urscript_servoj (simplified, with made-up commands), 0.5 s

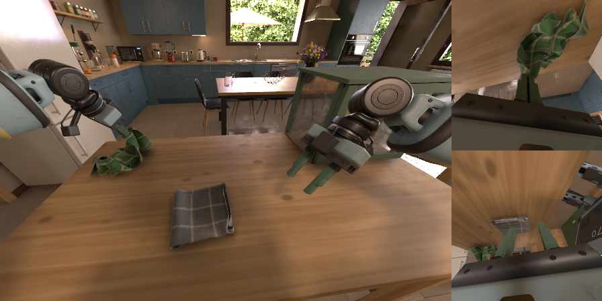R joints 121 62 -70 109 122 -86 -51, 457 -221 956, -12 56 -82, -98 -21 0, 46. L joints 138 36 -93 66 89 -71 -2, 736 269 972, 48 -10 -87, 51 84 18, 2. Torso joints 297. Base. Head -8 35. Camera 235 -12 1215, 81 -11 -57, -14 -99 0
right: servoj([2.1174, 1.0845, -1.2135, 1.9093, 2.1368, -1.5007, -0.8891])
right: rq_move(148)
left: servoj([2.4087, 0.6222, -1.6221, 1.1580, 1.5488, -1.2465, -0.0392])
left: rq_move(250)
set_torso([0.297])
set_base([0.000, 0.000, 0.0000])
set_head([-0.1405, 0.6099])

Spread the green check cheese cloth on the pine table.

right: servoj([2.0570, 1.0226, -1.1762, 1.8692, 2.2236, -1.3207, -0.8554])
left: servoj([2.5716, 0.7315, -1.5993, 1.3505, 1.5057, -1.2789, -0.2309])
left: rq_move(255)
set_head([-0.1403, 0.6120])
